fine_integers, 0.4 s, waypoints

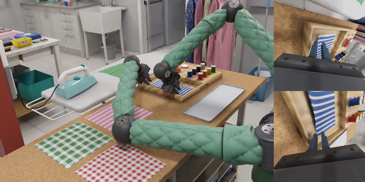R 665 -149 45, -6 -64 -76, -7 -76 64, 14. L 877 -168 44, -6 -64 -77, -7 -76 64, 14. Base. Camera -46 1071 706, 58 -70 -42, -79 -61 -5
66522,-14877,4529,24397,-1086,-399,1408,87655,-16768,4410,24437,-1137,-358,1409,0,0,0

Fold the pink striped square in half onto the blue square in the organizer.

66833,-11838,8871,24534,-882,-328,1408,87994,-13263,8893,24568,-829,-268,1409,14,22,4
